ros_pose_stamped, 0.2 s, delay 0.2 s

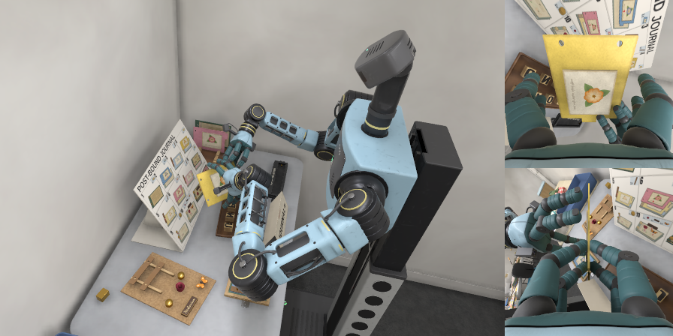R 441 -139 253, 17 86 -47, 57 -48 -67, 0, tips 19 -6 130, 19 6 130, -19 6 131, -19 -6 131. L 453 -65 234, 56 -49 -67, 50 -45 74, 112, tips 19 74 126, 19 -74 126, -19 -74 126, -19 74 126. Base. Camera 254 830 1083, 9 -76 -64, -98 -19 9
right_pose: {position: {x: 0.4413, y: -0.1390, z: 0.2527}, orientation: {x: -0.830, y: -0.218, z: -0.223, w: 0.462}}
right_gripper: {position: 0.0000}
right_thumb: {thumb_x: 0.0186, thumb_y: -0.0064, thumb_z: 0.1299}
right_index: {index_x: 0.0186, index_y: 0.0065, index_z: 0.1303}
right_middle: {middle_x: -0.0186, middle_y: 0.0062, middle_z: 0.1311}
right_ring: {ring_x: -0.0186, ring_y: -0.0064, ring_z: 0.1310}
left_pose: {position: {x: 0.4532, y: -0.0646, z: 0.2340}, orientation: {x: 0.834, y: 0.374, z: 0.172, w: 0.368}}
left_gripper: {position: 0.1117}
left_thumb: {thumb_x: 0.0186, thumb_y: 0.0740, thumb_z: 0.1260}
left_index: {index_x: 0.0186, index_y: -0.0738, index_z: 0.1264}
left_middle: {middle_x: -0.0186, middle_y: -0.0743, middle_z: 0.1263}
left_ring: {ring_x: -0.0186, ring_y: 0.0744, ring_z: 0.1259}
base: {forward: 0.0000, left: 0.0000, turn_left: 0.000}

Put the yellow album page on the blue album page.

right_pose: {position: {x: 0.4410, y: -0.1388, z: 0.2529}, orientation: {x: -0.830, y: -0.218, z: -0.223, w: 0.462}}
right_thumb: {thumb_x: 0.0186, thumb_y: 0.0054, thumb_z: 0.1238}
right_index: {index_x: 0.0186, index_y: -0.0134, index_z: 0.1185}
right_middle: {middle_x: -0.0186, middle_y: -0.0169, middle_z: 0.1171}
right_ring: {ring_x: -0.0186, ring_y: 0.0159, ring_z: 0.1179}
left_pose: {position: {x: 0.4611, y: -0.0720, z: 0.2239}, orientation: {x: 0.833, y: 0.374, z: 0.171, w: 0.370}}
left_thumb: {thumb_x: 0.0186, thumb_y: 0.0748, thumb_z: 0.1261}
left_index: {index_x: 0.0186, index_y: -0.0741, index_z: 0.1270}
left_middle: {middle_x: -0.0186, middle_y: -0.0740, middle_z: 0.1258}
left_ring: {ring_x: -0.0186, ring_y: 0.0753, ring_z: 0.1256}
base: {forward: -0.0001, left: 0.0001, turn_left: 0.000}
